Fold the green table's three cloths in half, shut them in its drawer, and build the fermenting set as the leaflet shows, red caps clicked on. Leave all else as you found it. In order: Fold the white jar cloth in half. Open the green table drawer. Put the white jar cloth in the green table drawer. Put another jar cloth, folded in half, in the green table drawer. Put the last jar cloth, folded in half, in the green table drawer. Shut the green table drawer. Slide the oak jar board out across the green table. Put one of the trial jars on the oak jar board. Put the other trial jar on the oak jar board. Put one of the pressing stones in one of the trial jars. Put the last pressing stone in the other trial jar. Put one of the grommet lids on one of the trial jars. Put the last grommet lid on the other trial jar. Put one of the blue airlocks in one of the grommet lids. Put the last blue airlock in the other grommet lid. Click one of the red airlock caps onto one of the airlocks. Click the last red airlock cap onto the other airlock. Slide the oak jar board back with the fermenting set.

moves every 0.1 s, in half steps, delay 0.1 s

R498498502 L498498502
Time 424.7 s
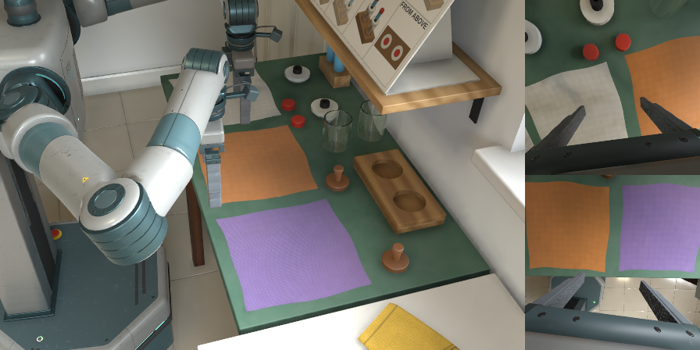C541 R478709480500600500514500401128e451656401 L492722568500600500514500401128e471666649

E503490
E509465
E517433
E524406
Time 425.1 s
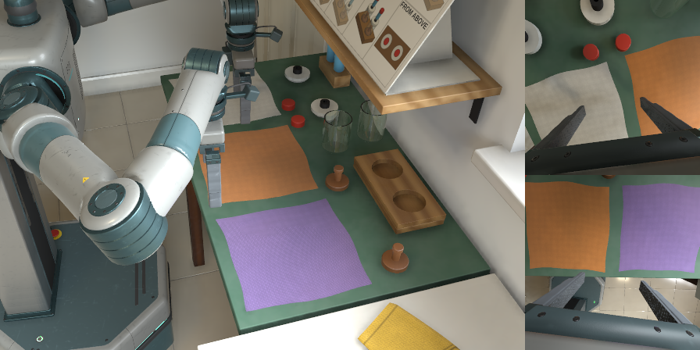C541 R478709480500600500514500401128e451656401 L492722568500600500514500401128e471666649

E527395
E525403
E517431
hold
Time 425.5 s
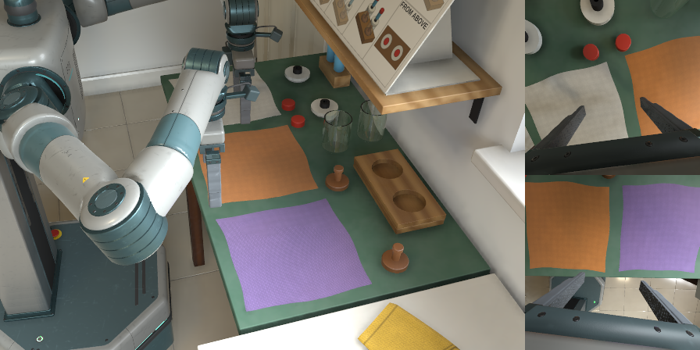C541 R478709480500600500514500401128e451656401 L492722568500600500514500401128e471666649

hold
hold
hold
hold
hold
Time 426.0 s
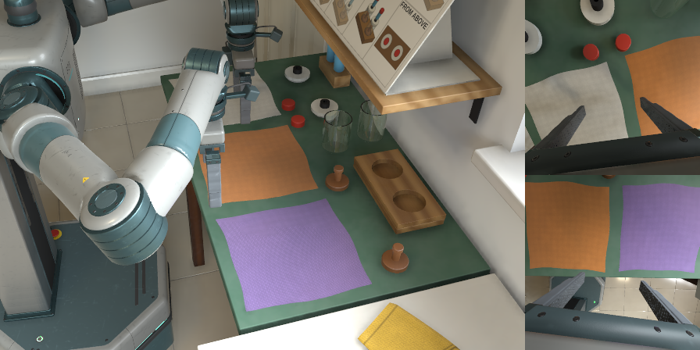C541 R478709480500600500514500401128e451656401 L492722568500600500514500401128e471666649

hold
B496497502
B487491508
B475483515
R492496496 L492494496 B464475520
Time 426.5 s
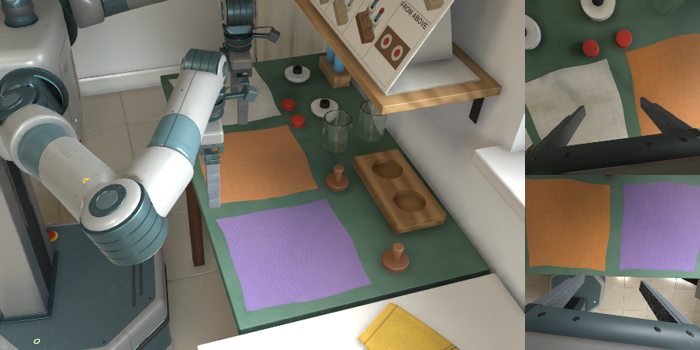C541 R475709479499600500517500401128e450656398 L487723567499600500516500401128e463666647

B457470524
B454468526
B456469525
B462474522
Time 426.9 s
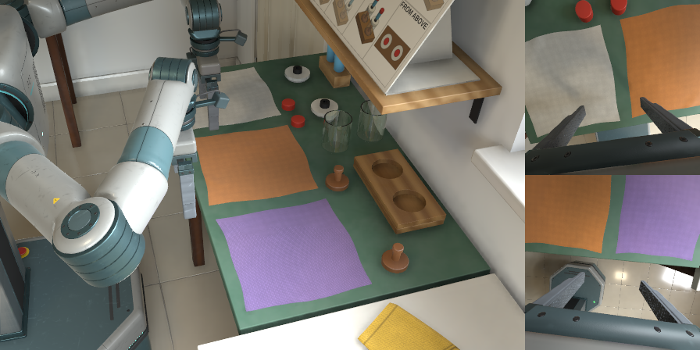C541 R463709471500600500523500403128e445656391 L469722560500600500523500403128e444666640

B471480517
B483488510
hold
hold
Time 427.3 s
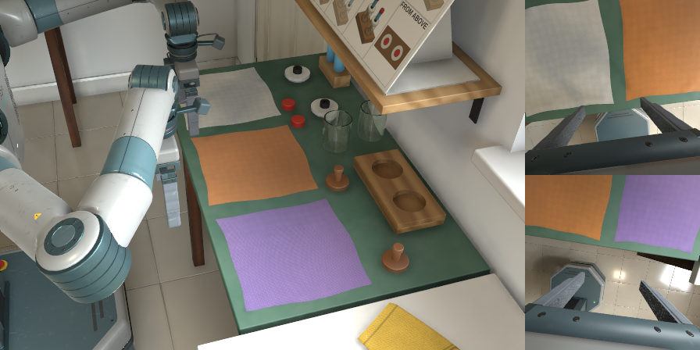C541 R457709466500600500527500404128e442656385 L459722555500600500527500404128e427666633

hold
hold
hold
hold
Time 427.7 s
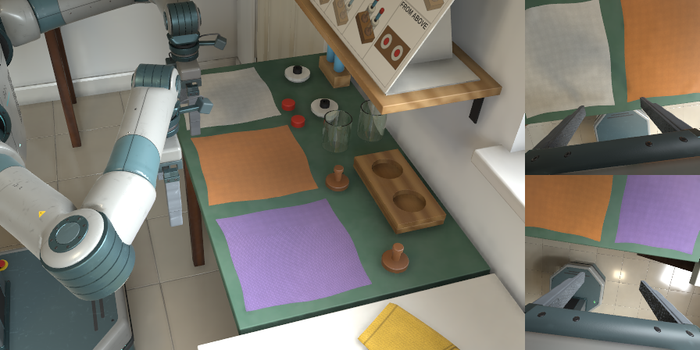C541 R457709466500600500527500404128e441656385 L460722555500600500527500404128e428666633

hold
hold
E503506
E512526
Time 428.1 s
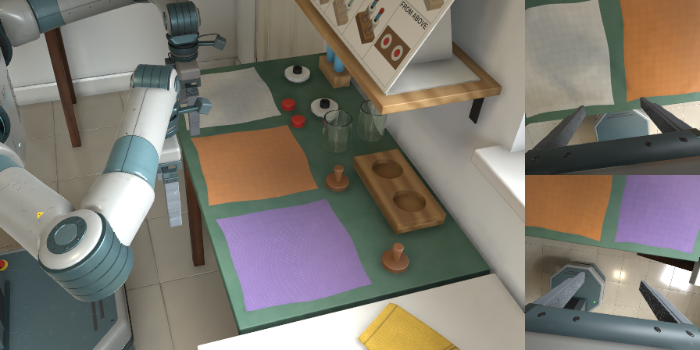C541 R457709466500600500527500404128e441656385 L460722556500600500527500404128e428666633

E525554
E534575
E535578
E526558
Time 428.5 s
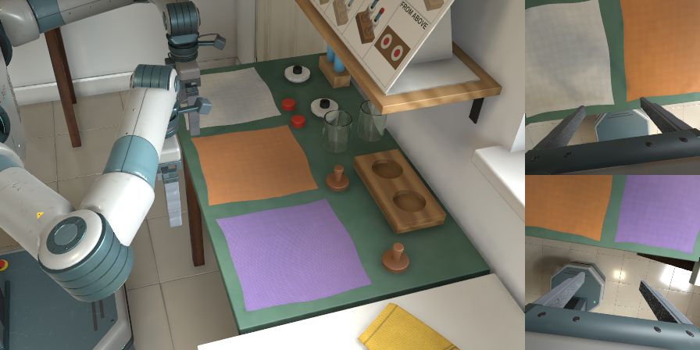C541 R457709466500600500527500404128e441656385 L460722556500600500527500404128e428666633

hold
hold
hold
hold
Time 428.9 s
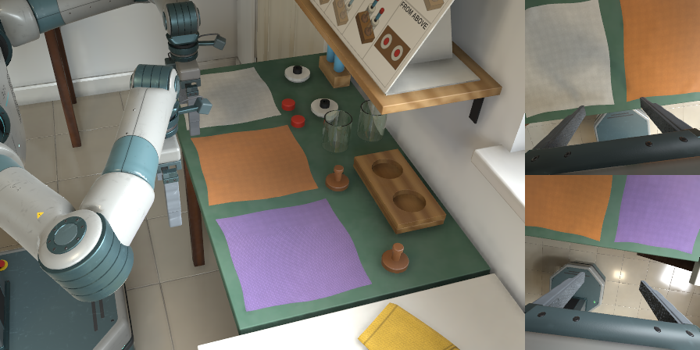C541 R457709466500600500527500404128e441656385 L460722555500600500527500404128e428666633

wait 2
R514500533500514500492 L507496521500514500492
R530504564500528500485 L517496542500528500485
R543508593500540500500 L525496559500540500500
R548510603500544500492 L529498566500544500492
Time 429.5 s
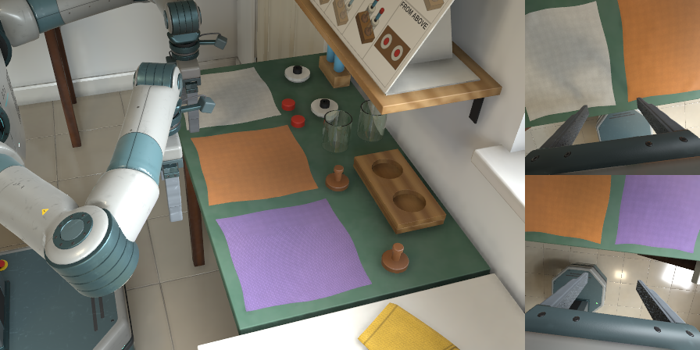C541 R459709470500600500521500402113e445655388 L461722558500600500521500402113e427666634

R550508605501546498500e569478596 L529496566500546500500
R548508603501546498492 L530494564500546500492
R550508603501546498500 L528494564501544498500
R550508605501546498493 L529496566501544498493
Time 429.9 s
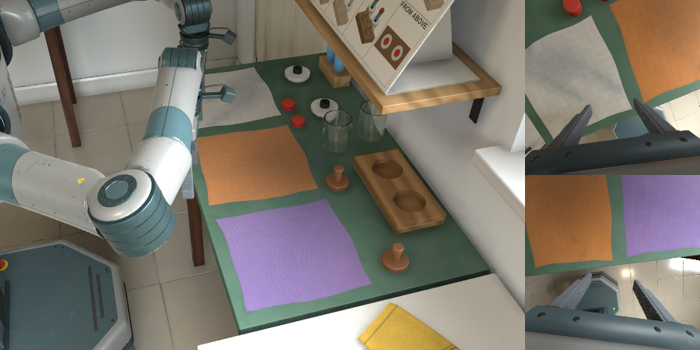C541 R468711488499600500493500400097e458651407 L466722569499600500493500400097e422668641

R550510605501544498500 L529496566501544498500
R550510605501544498492 L529496566500546500492
R550510605501544498500e542490605 L529494566500546500500
R550508605501546498493 L529494566500546500493
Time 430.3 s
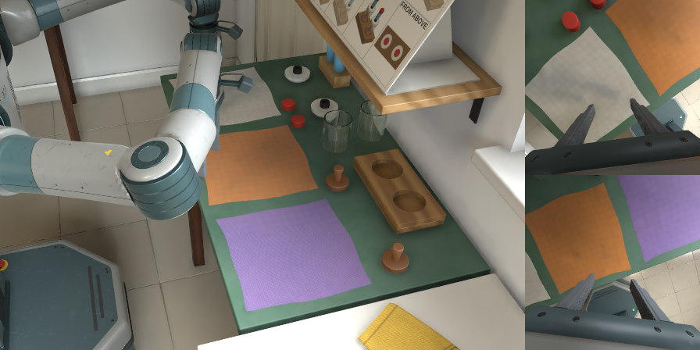C541 R475713503499600499472499404082e464650419 L471721578500600500472500404082e420668645

R550508603501546498500 L529496566501546498500
R550508603502546499492 L529496566501546498492
R550510603502546499500 L530496564501546498500
R550510603502546499492 L530496564500544500492
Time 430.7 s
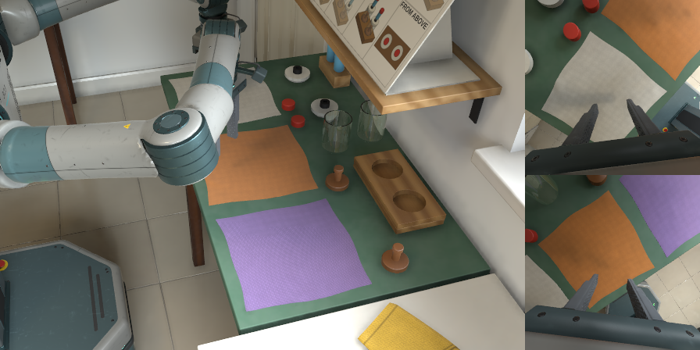C541 R484714519499600499448499414067e470648436 L476721589500600500448500415067e417669648

R550510603501546498500 L530496564500544500500
R550510603501546498493 L530496564500546500493
R550508603501546498500 L530494564501546498500e494494507
R551508601501544496492e503504617 L530494564501546498492
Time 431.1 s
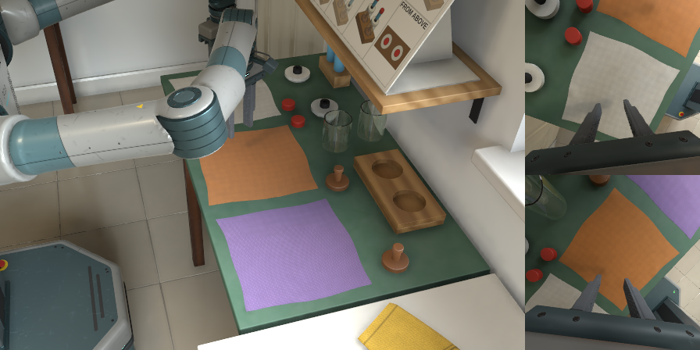C541 R493716538499600499426499433052e473649458 L482720601499600499426499432052e414669651

R551508601501544496500 L530494564501546498500
R549510599501544496500 L530496562501544498500
R541516586501536498500 L528504556501536498500
R535522570501528498500 L526514547501526498500
